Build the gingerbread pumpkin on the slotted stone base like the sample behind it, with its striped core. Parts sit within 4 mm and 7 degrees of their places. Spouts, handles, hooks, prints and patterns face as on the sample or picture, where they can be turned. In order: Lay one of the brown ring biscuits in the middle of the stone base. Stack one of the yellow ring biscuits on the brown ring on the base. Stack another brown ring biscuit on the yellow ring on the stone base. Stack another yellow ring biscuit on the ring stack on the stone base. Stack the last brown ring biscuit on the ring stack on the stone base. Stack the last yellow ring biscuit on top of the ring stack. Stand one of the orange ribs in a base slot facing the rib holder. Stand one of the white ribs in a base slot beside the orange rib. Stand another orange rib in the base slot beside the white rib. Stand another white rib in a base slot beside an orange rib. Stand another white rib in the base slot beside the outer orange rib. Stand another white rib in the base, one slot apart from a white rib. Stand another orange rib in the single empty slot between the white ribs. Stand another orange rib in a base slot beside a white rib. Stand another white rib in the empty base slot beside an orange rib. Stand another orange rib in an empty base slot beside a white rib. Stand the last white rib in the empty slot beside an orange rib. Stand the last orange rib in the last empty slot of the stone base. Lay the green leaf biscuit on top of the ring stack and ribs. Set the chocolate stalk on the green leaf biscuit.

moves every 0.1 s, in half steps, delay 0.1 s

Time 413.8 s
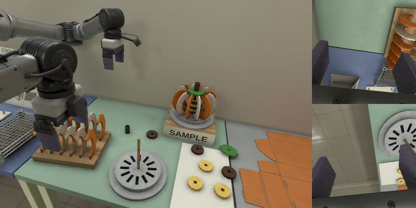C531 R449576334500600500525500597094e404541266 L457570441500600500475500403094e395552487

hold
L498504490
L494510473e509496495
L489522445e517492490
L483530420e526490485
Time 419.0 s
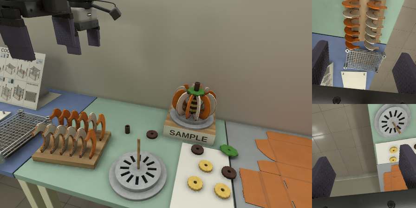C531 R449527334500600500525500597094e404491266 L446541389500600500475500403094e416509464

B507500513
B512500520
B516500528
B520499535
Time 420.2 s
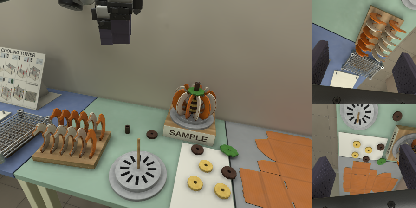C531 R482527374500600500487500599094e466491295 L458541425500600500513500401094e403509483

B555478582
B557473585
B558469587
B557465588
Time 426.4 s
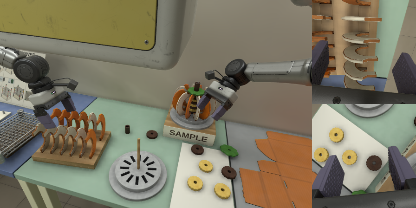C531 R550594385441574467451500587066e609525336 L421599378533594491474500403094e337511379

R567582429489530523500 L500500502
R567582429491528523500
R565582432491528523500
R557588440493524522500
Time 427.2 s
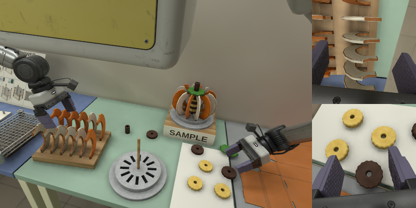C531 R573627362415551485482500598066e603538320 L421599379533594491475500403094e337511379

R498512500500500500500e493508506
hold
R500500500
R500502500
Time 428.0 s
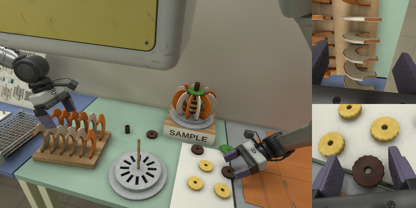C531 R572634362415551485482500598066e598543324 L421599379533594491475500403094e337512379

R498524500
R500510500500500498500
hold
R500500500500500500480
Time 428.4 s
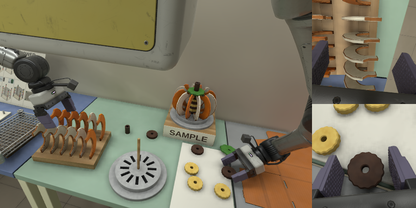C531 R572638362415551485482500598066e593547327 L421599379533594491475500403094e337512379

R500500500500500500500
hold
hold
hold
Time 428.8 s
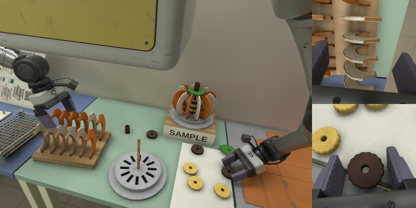C531 R572638362415551485482500598054e593547327 L421599379533594491475500403094e337512379

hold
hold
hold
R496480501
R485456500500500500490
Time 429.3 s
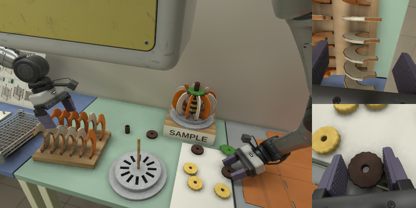C531 R572638362415551485482500598052e593547327 L421599379533594491475500403094e337512379

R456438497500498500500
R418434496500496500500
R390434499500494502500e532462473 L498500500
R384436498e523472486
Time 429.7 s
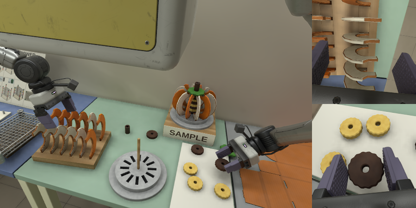C531 R557624362416552482479500598052e603538318 L421599379533594491475500403094e337512379

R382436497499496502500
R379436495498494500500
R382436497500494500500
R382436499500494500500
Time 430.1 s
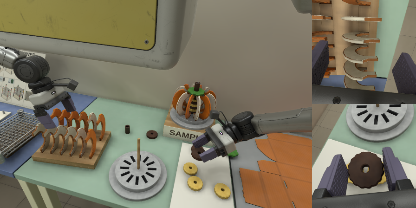C531 R533611361417552479476501597052e605535318 L421599379533594491475500403094e337512379

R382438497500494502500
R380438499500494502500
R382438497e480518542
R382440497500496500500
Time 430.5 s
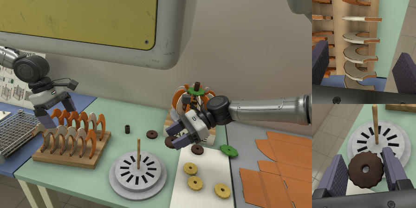C531 R509599361418551476472500596052e602538324 L421599379533594491475500403094e337512379

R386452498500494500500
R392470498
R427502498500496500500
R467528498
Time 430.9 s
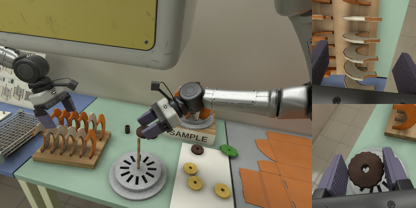C531 R489592360418551474470500595052e596543332 L421599379533594491475500403094e337512379

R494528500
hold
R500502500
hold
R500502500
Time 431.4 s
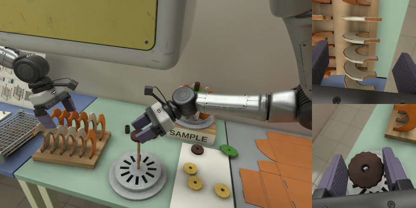C531 R487596360419551473469500595052e592547333 L421599379533594491475500403094e337512379

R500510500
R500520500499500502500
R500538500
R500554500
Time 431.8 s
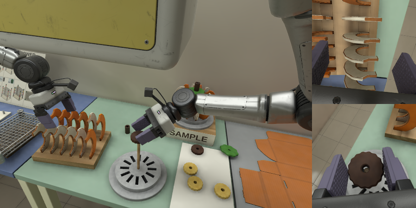C531 R487599360418551473469500595052e590548333 L421599379533594491475500403094e337512379

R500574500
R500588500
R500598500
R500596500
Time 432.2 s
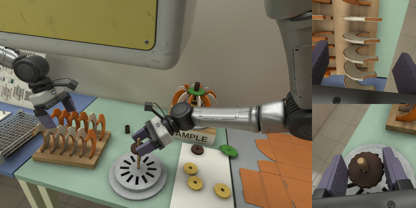C531 R487612360418550473469501595052e585552331 L421599379533594491475500403094e337512379

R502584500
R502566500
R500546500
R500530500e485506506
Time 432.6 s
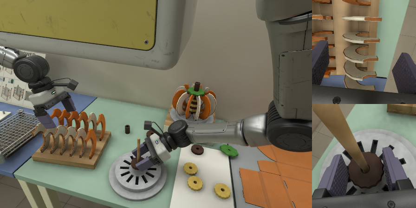C531 R487631360418550473469500595052e575559330 L421599379533594491475500403094e337512379

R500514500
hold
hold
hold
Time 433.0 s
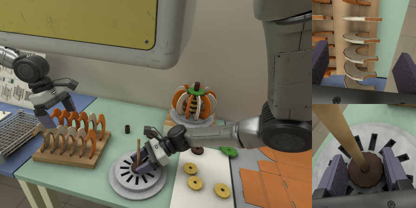C531 R487633360418550473469500595052e574559331 L421599379533594491475500403094e337512379

R500500500500500500510
R500500500500500500509
hold
hold
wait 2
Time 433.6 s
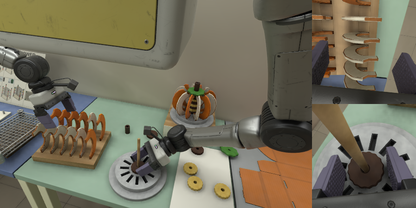C531 R487633360418550473469500595061e574559331 L421599379533594491475500403094e337512379

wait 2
R500478500
R506456500
R538442505501502498500
R573442510501504498500
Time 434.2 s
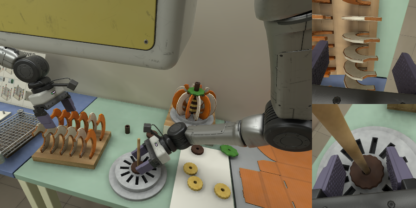C531 R487629360418551473469500595061e577558331 L421599379533594491475500403094e337511379

R605466515501506496500
R622494517501508496505
R628512517501508498500
R630516517500508498500
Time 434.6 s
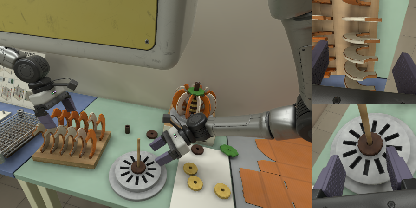C531 R506622363419553477473500596061e590549326 L421599379533594491475500403094e337512379

R631516519501508496500e535468485
R629514519501508496500e532470490
R626514518501508496500e525474494
R615516514501506496500
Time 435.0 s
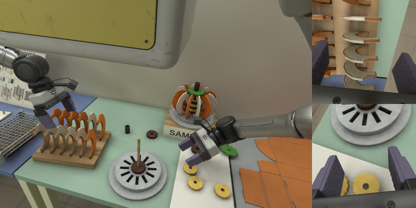C531 R533625366419555482478500598066e598543322 L421599379533594491475500403094e337511379

R583524510501504498500
R545530507
R515522502500502500500
R502510500
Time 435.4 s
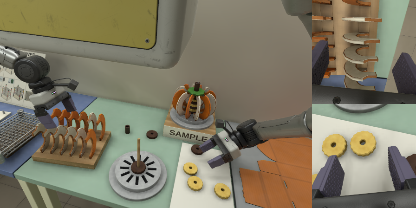C531 R551629369419557485482500598066e599542322 L421599379533594491475500403094e337511379

hold
hold
hold
hold
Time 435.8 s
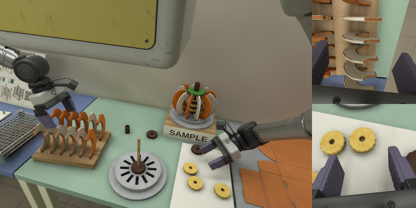C531 R551630369419557486482500598066e598543322 L421599379533594491475500403094e337511379

R484500496500482500500
R468500489500462500500
R444500483500438500500
R435498479500426500500
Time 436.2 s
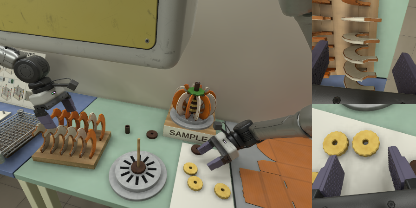C531 R548631367421557476470500596066e597543326 L421599379533594491475500403094e337511379

R442498482500432500500
R460500487500450500500
R482500492500474498500
hold
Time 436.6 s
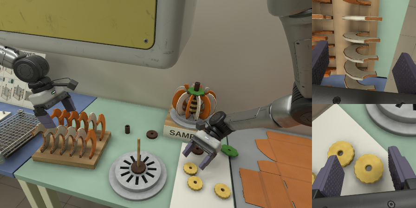C531 R537630364440557444432500573066e590547337 L421599379533594491475500403094e337511379

hold
R502500500498500500500
hold
hold
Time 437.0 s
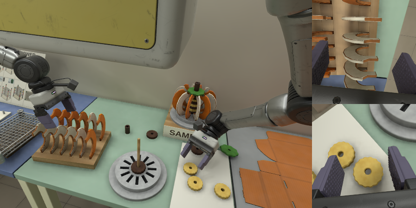C531 R537630364442557442429500570066e589547338 L421599379533594491475500403094e337511379

R498516499e494504508
R498532499
R498540499
R498536499502500501500
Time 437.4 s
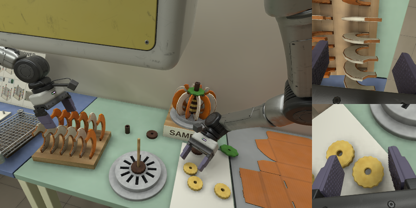C531 R536633364442557441429501570066e588548340 L421599379533594491475500403094e337512379

R500524500
hold
hold
R500500500500500498480
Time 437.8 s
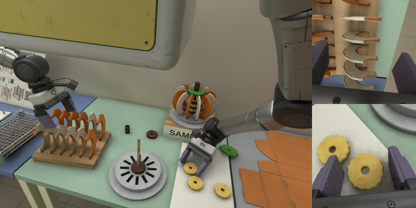C531 R536638363442557442429499570066e584551341 L421599379533594491475500403094e337512379

hold
R500500500500500500500
hold
hold
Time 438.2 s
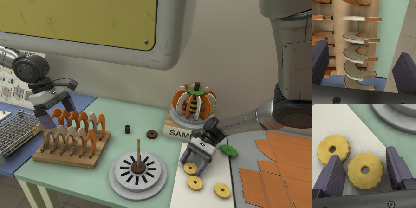C531 R536638363442557442429500570054e584551341 L421599379533594491475500403094e337512379

hold
hold
hold
R500478500500500500490
R496452499
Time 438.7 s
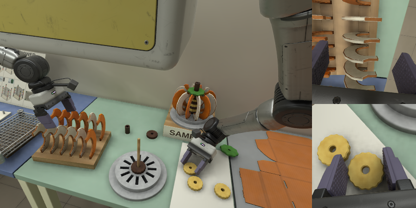C531 R536638363442557442429500570052e584551341 L421599379533594491475500403094e337512379

R484418500500506500500
R465398499500510500500
R437392495498518500500e549460475
R414402493499524502500
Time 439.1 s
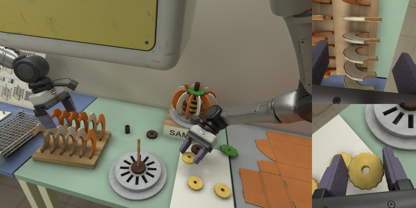C531 R529619363439558446434500575052e596542335 L421599379533594491475500403094e337511379

R397412491499528502500
R390420491500530502500
R386424492500532500500
R386426492500532500500
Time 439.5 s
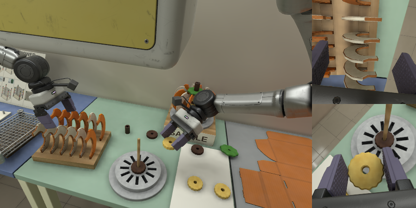C531 R511604362430558458448500585052e598541333 L421599379533594491475500403094e337511379

R389436493499532502500
R397456493499530502500
R429494495500522502500e472526503
R464524497e480520501
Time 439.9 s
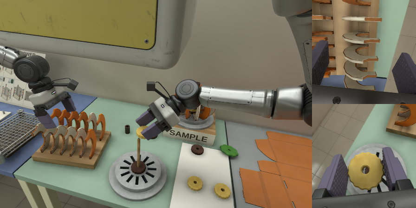C531 R489592360422557473467500595052e594545332 L421599379533594491475500403094e337512379

R494528500500504500500
hold
hold
hold
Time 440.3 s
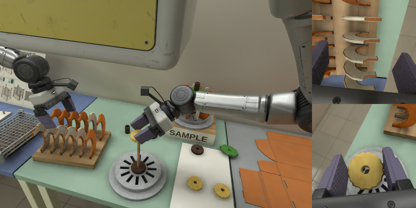C531 R487596360421557476470500596052e591548332 L421599379533594491475500403094e337512379

hold
R500510500
R500522500
R498536500
R500548500
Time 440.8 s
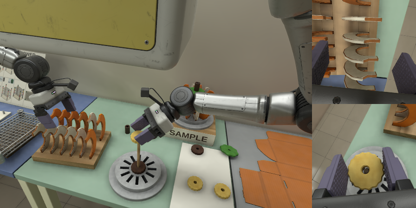C531 R487598360421557476470500595052e591548332 L421599379533594491475500403094e337512379

R500566500
R500582500
R500588500
R500586500
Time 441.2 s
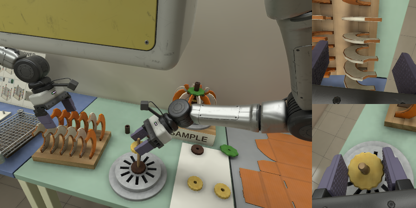C531 R487614360421557476470500595052e584554330 L421599379533594491475500403094e337512379

R502574500
R500560500
R500542500
R500526500
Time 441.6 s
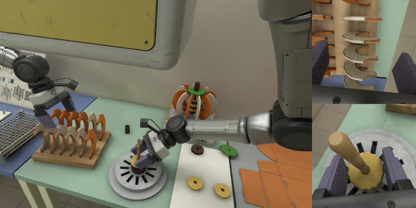C531 R487627360421557476470500595052e579557329 L421599379533594491475500403094e337512379

R500512500
hold
hold
R502500500500500500510
R502500500500500500509
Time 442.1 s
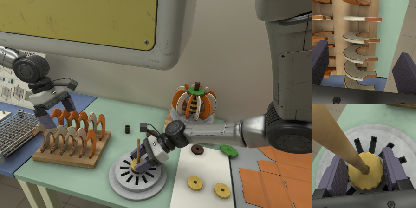C531 R487630360421557476470500595052e576559329 L421599379533594491475500403094e337512379

hold
hold
hold
hold
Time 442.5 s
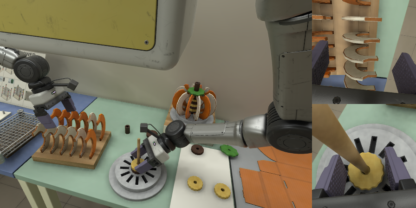C531 R487630360421557476470500595061e577559329 L421599379533594491475500403094e337512379

hold
hold
R500482500
R502460501
R517440510500504498500e543470506
